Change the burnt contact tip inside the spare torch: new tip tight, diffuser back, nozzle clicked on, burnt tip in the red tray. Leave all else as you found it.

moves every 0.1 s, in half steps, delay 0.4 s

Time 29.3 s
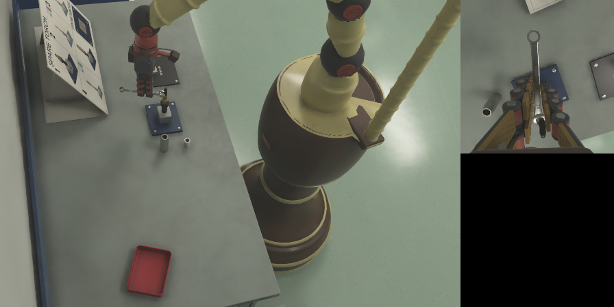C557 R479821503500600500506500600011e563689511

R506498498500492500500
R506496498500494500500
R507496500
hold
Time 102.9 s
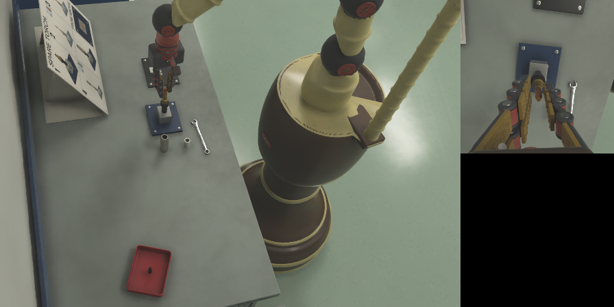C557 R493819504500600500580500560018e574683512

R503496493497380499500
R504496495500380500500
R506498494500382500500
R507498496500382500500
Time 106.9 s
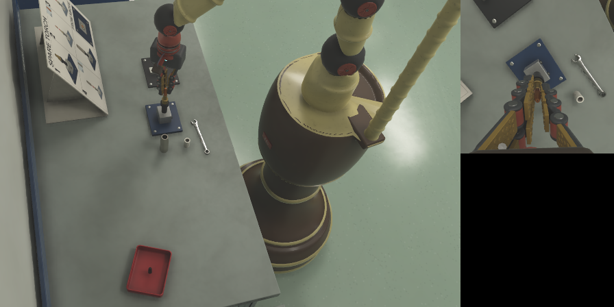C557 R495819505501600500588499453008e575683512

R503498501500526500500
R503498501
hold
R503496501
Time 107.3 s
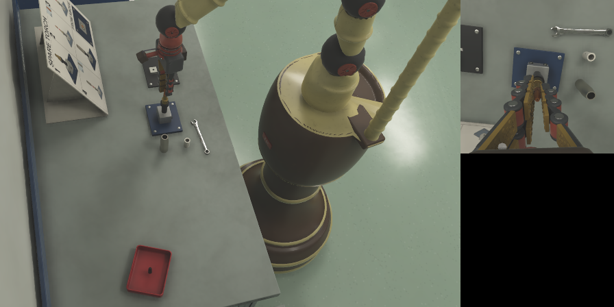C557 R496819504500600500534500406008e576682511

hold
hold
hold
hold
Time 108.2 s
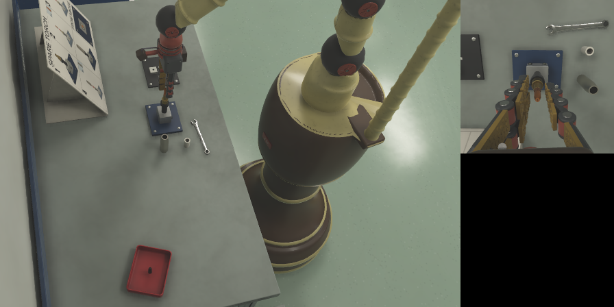C557 R496817504500600500532500405023e577682512

R520490491499404498500
R522494490499396498500
R523494492498394501500
R525494490498392501500
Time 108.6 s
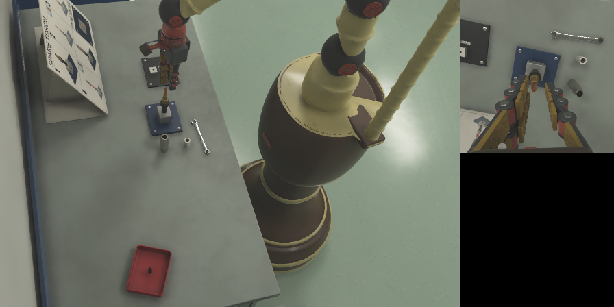C557 R498808503500600500564500423028e583678512

R527494489499392498500
R524496489499392498500
R522496490500392500500
R523498492500392500500
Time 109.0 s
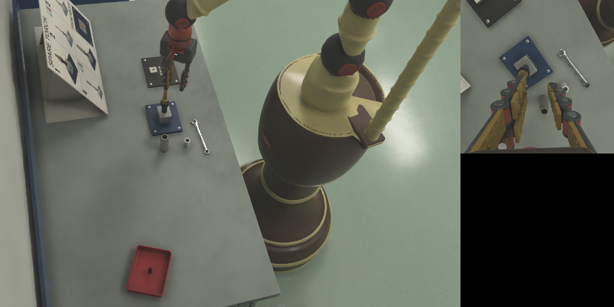C557 R503808501500600500600500490031e587677511

R525500490499392498500
R525508490499392498500
R522514490498392501500
R523522492498392501500
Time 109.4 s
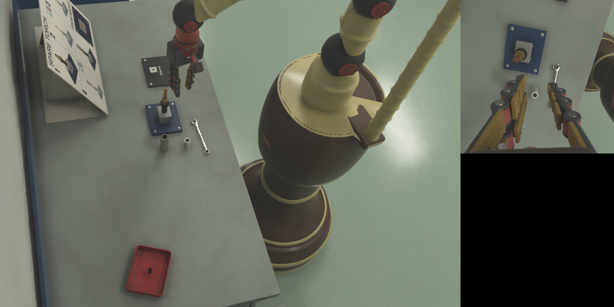C557 R507807498500600500576500565031e591676511

R525528490499392498500
R523534492499392498500
R523536492498392501500
R525536490498392501500
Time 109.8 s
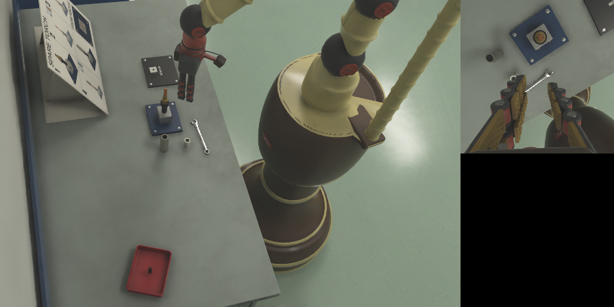C557 R512811496500600500506500600031e592676510

R525534490498392501500
R525536490500392500500
R523536492500392500500
R520534491498396501500
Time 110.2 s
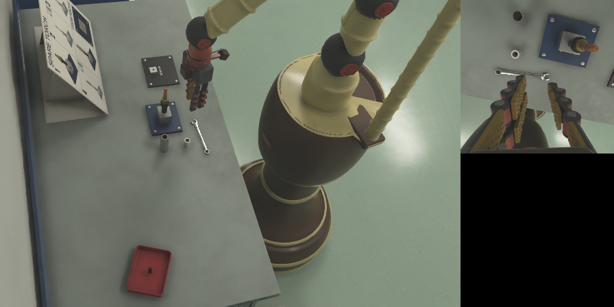C557 R517819494500600500432500574031e591677509

R522532493498404501500
R518524495500424500500
R514516496500446500500
R506506498498472501500
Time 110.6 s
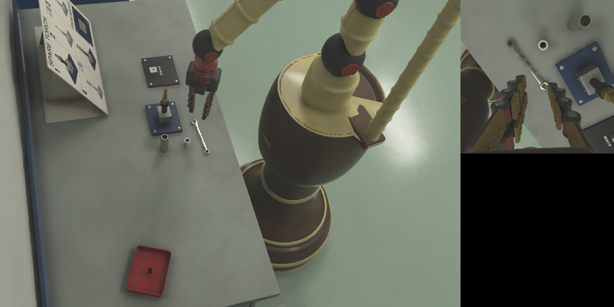C557 R522827491500600500400500504031e588679508

R503500501
hold
hold
hold
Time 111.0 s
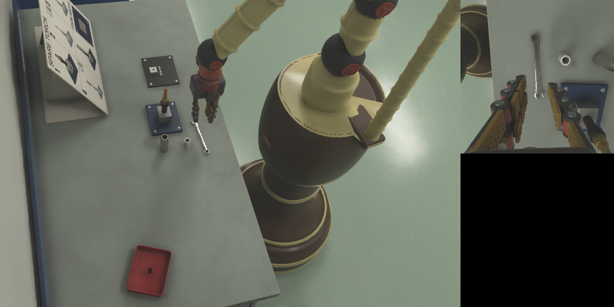C557 R524832490500600500407500462031e587680507

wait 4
R501528504
R501558504
R499572503
R498566501500500500500
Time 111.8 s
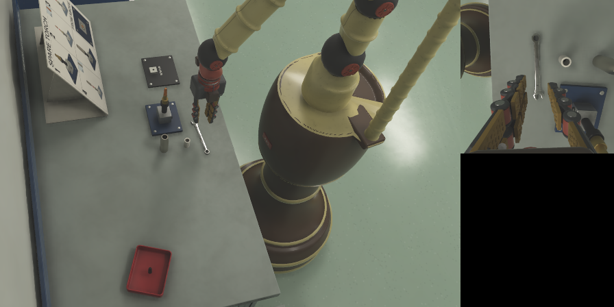C557 R524832490500600500407500462031e587680507

R502552503
R504536502
R504528502
R503526501
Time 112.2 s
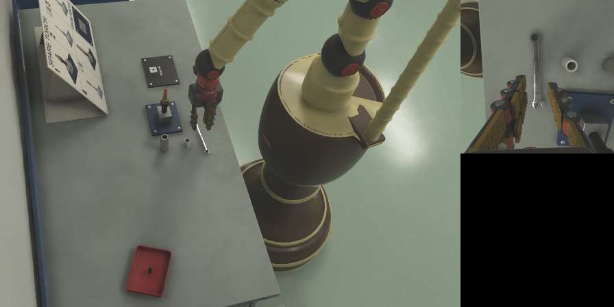C557 R524846491501600500407501462031e576687504

R501516502
hold
hold
R503500501500500500490
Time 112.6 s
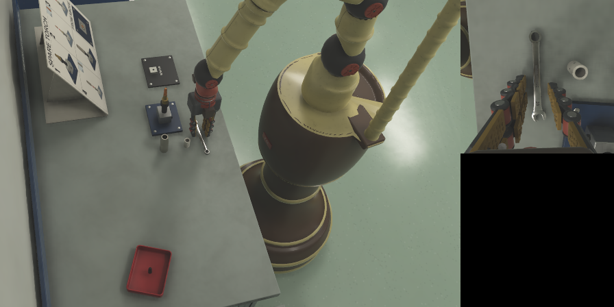C557 R524853491500600500407500463031e571692503

R503500501500500500490
R503500501499500498490
hold
R504500502500500500472
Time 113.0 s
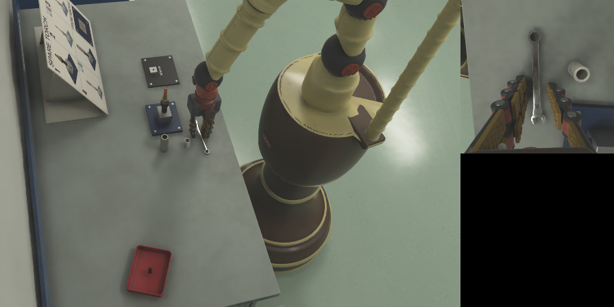C557 R524854491500600500407500462030e571692503

hold
hold
hold
hold
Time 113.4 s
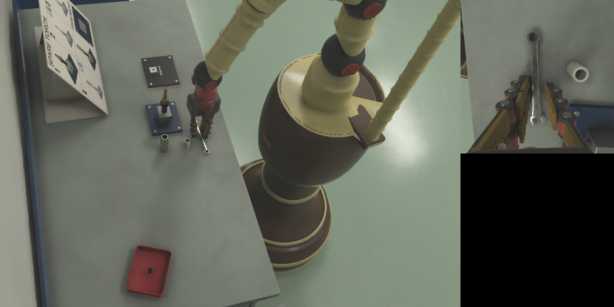C557 R523854491500600500407500463020e571692503

hold
hold
hold
hold
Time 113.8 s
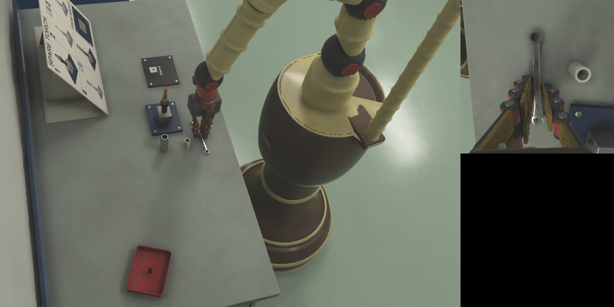C557 R524854491500600500407500462012e571692503

hold
R501472502
R500446500
R497424499
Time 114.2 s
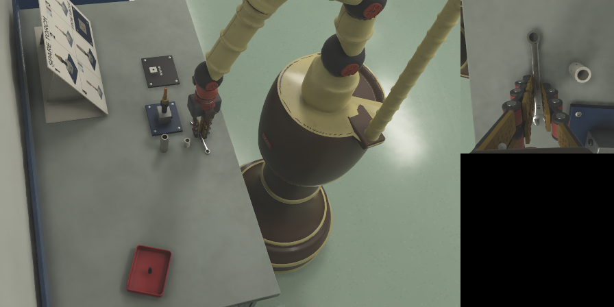C557 R524854491500600500407500462011e571692503

R496418501501498497500
R484424498501496497500
R471436496500494500500
R453442491500492500500
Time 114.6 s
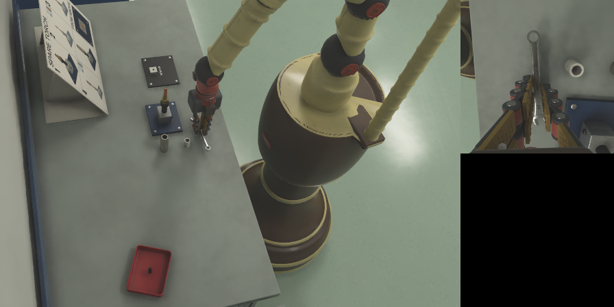C557 R524845491499600500407499462011e578687505

R442440489500488500500
R446444491500488500500
R455454494500492500500
R466470503500496500500
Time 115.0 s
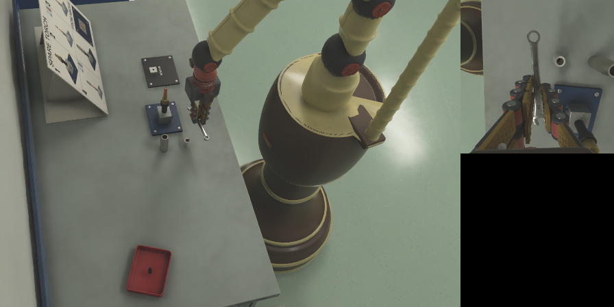C557 R518831489500600500409500459011e583682506

R475482512500496500500
R486492512
hold
hold
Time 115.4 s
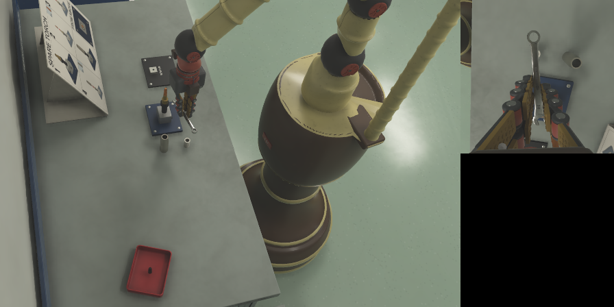C557 R507821488500600500412501453011e582681506

hold
hold
R499498506498496501500
R497498509498492501500
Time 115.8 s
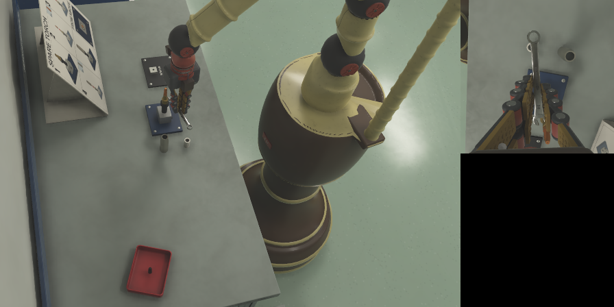C557 R505821489501600500412501452011e581681506

R497496509500494500500
R497496507
R496496505
hold
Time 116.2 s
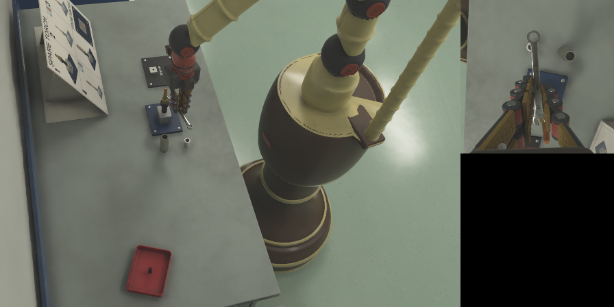C557 R505821490500600499414500449011e581681507

R498496501
R498498501
R498498501
R498496501
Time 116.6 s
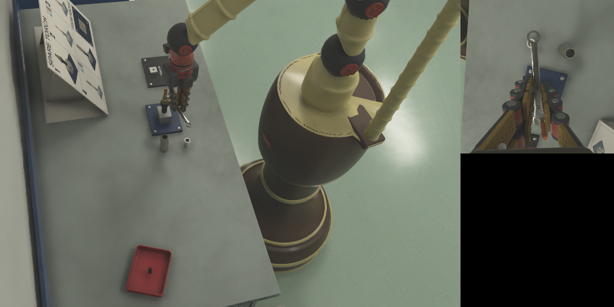C557 R504821491500600500414500448011e580681507

R498496501
hold
R497498502
R495496503500502500500
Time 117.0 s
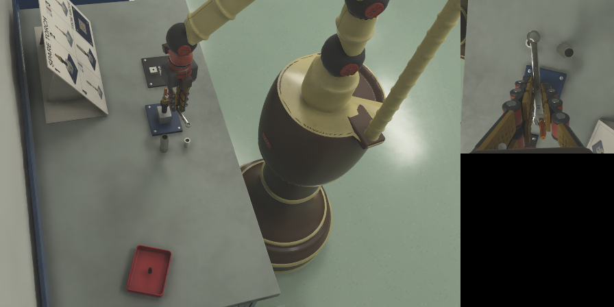C557 R503821491500600500414500449011e579681507

R493496504498504501500
R495496503498506501500
R495498503501508502500
R495498503501506502500
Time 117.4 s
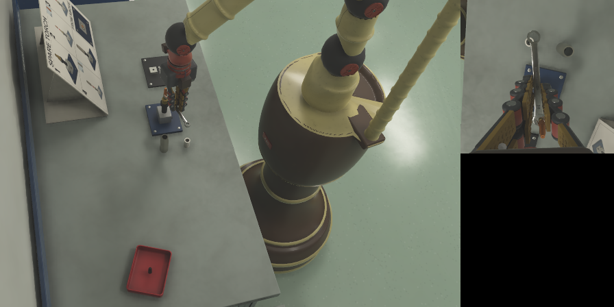C557 R503821491501600500414501450011e579682507

hold
R499496503
R499496503500500500500
hold
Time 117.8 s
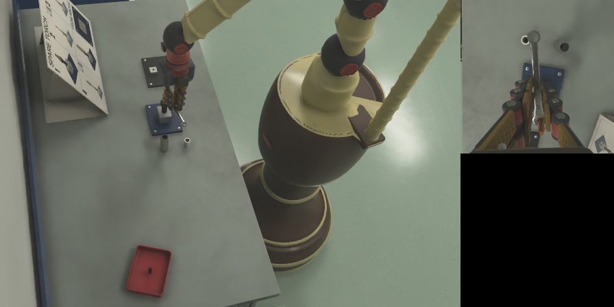C557 R501821492500600500411500454011e578682507

hold
hold
R497496499498506501500
R494496499500514500500
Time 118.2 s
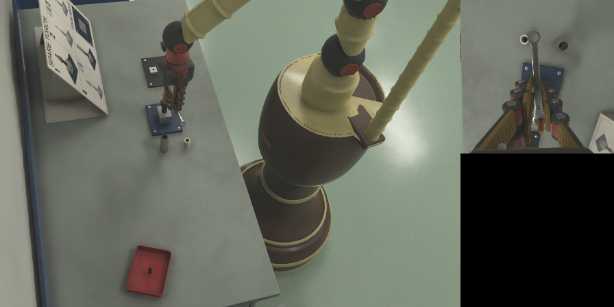C557 R501821492500600500411500455011e578682507

R493496497500520500500
R491496497501522502500
R491496497501524502500
R491496497501524502500
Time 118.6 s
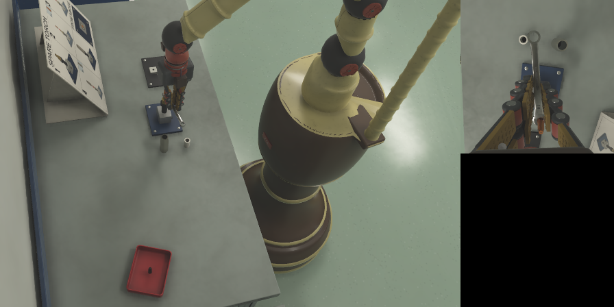C557 R500821492501600500409500459011e577682507

R489496498499524503500
R489496498498524501500
R490496499500522500500
R490496499501520502500
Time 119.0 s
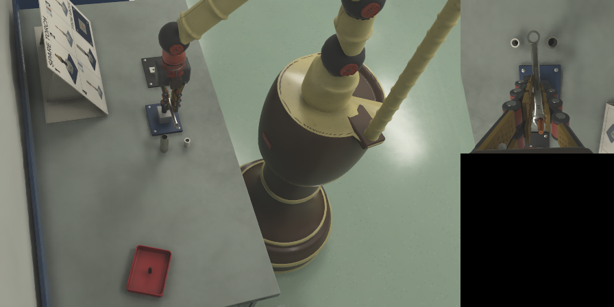C557 R498821491501600500403501475011e576683506

R492496498499518503500
R493496500499518503500
R493496500501516502500
R493496500501514502500
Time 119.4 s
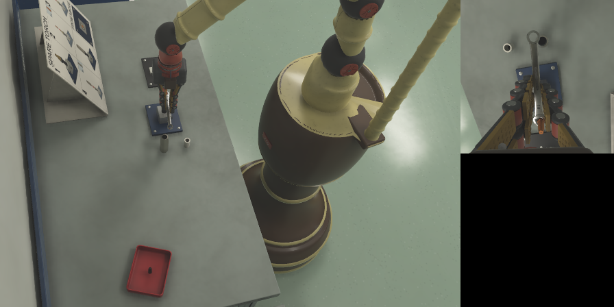C557 R496821490501600500401501490011e574684506

R494496502499512503500
R493496500499514503500
hold
hold
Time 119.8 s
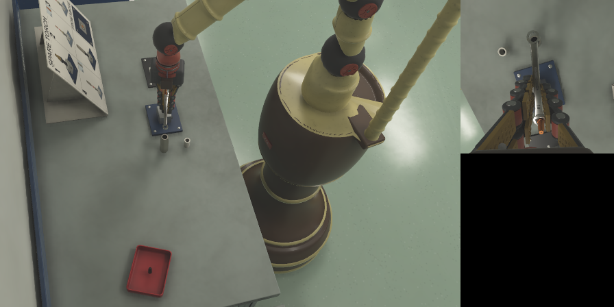C557 R495821490501600500400501499011e573684506

R496496501499502503500
R500496500499494503500
R503496501498490501500
R508496497498486501500
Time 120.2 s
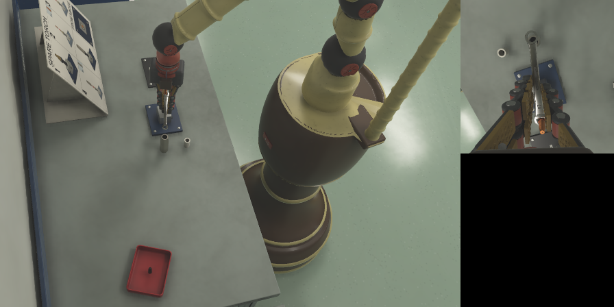C557 R495821490501600500400501501012e573684506

R512496485
R513496469499494503500
R506500459500492500500
R493506457500484500500
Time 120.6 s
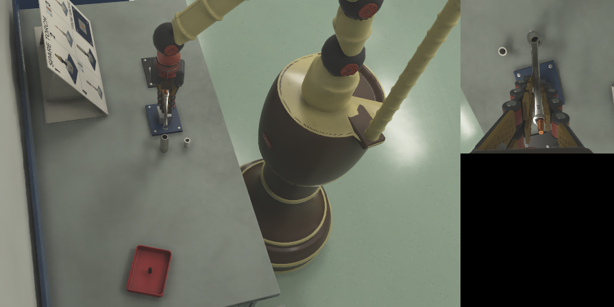C557 R496821490501600500400501494011e574684506

R470516452499472498500
R450522444498460501500
R433528432498448501500
R424532423498442501500
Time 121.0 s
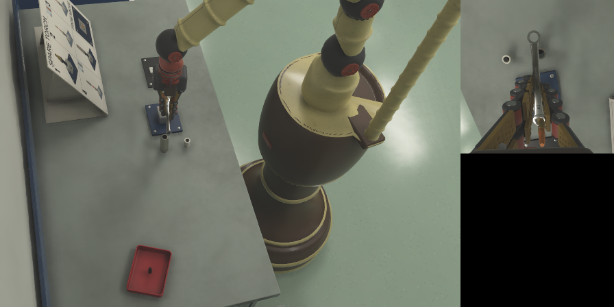C557 R496821482500600501401500487011e573684503

R421534418498438501500
R420534417497438502500
R418532418497438502500
R419534419497438502500
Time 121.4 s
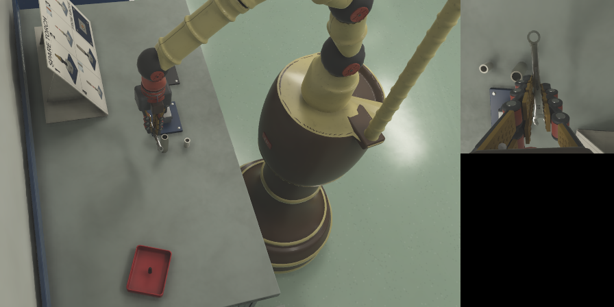C557 R483828468501600501412501453011e560693494

R419534419497438502500
R418534418497438502500
R418534418498438504500
R421534423498440504500
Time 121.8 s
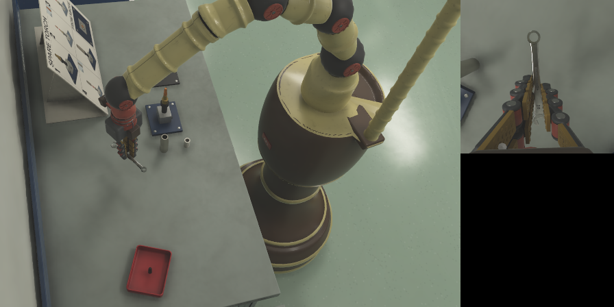C557 R465836450502600501442502418011e546709484

R434530434497448502500
R448526451497458502500
R467524469497472502500
R483524485497486502500
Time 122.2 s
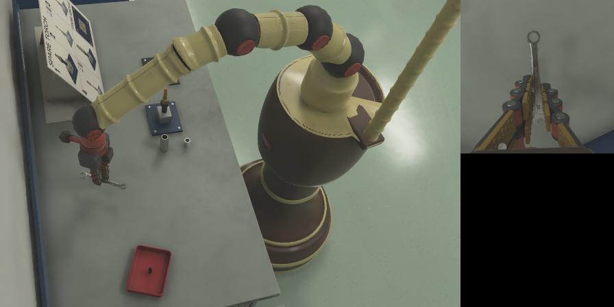C557 R448844431501600501484501401011e534729473

R494524494498494501500
R498522501498498501519
R501514502
hold
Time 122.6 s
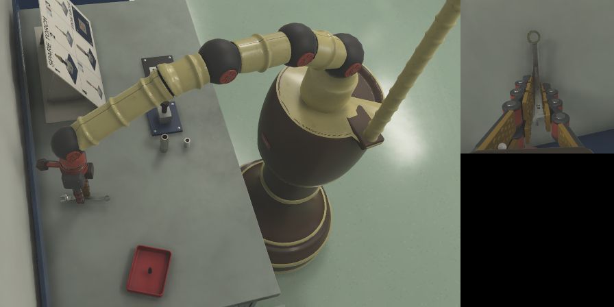C557 R440850423501600500506500400011e528744468

hold
hold
hold
hold
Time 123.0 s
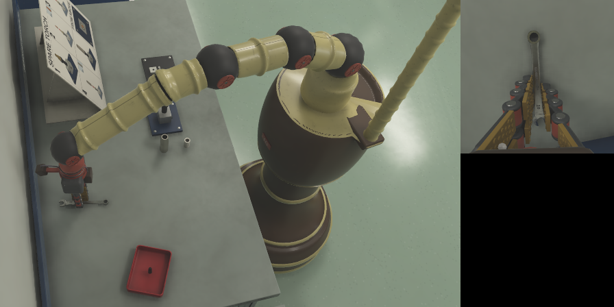C557 R439854423500600500507500400012e527747468

hold
hold
hold
R506478508500504500500
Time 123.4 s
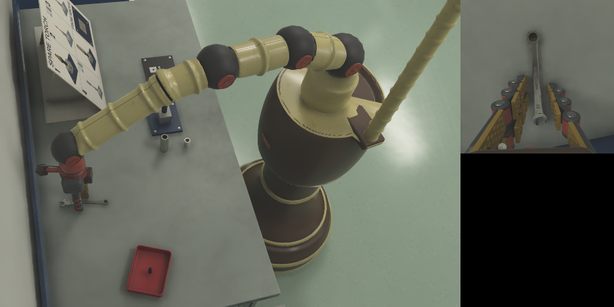C557 R439854422500600499507499400030e527747468

R513458513500512500510
R527450523501530502500
R547460534500548500500
R566466547502568499500
R578466558502584499500
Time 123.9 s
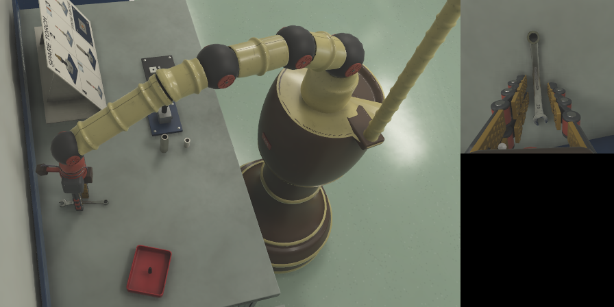C557 R440852423500600500505500400030e529742469

R585466566502596499500
R590464570501600497500
R592464568501600497500
R592464568502600499500
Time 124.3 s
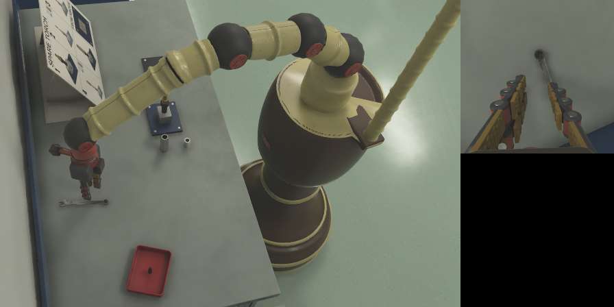C557 R450844431500600500465500406037e537724474

R591468567502600499500
R589470568501600497500
R590476570502602496500
R590480570502602496500
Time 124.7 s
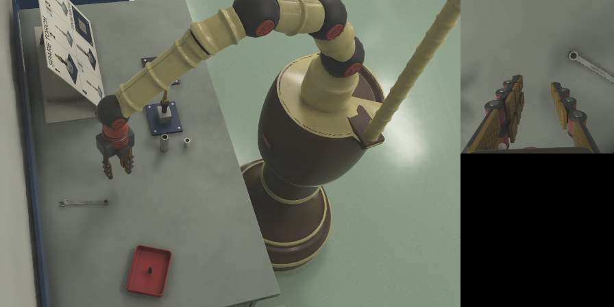C557 R469837445499600499411499454040e550705483

R591488567501600497500
R591494567501600497500
R587498565501596497500
R579500560501588497500
